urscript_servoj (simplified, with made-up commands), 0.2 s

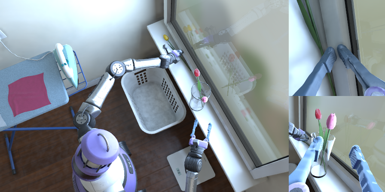R joints 54 28 -52 103 -146 20 28, 604 2 266, 65 76 8, 76 -64 -5, 54. L joints 91 43 -121 53 -128 30 -27, 753 541 51, 73 36 -58, 60 8 80, 4. Torso joints 9. Camera 275 -249 1578, 8 37 -93, 92 -39 -7
right: servoj([0.9477, 0.4930, -0.9115, 1.8063, -2.5456, 0.3541, 0.4962])
right: rq_move(116)
left: servoj([1.5908, 0.7517, -2.1116, 0.9175, -2.2319, 0.5248, -0.4767])
left: rq_move(244)
set_torso([0.009])

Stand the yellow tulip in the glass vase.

left: servoj([1.5732, 0.7448, -2.1092, 0.9034, -2.2415, 0.5139, -0.4648])
left: rq_move(237)
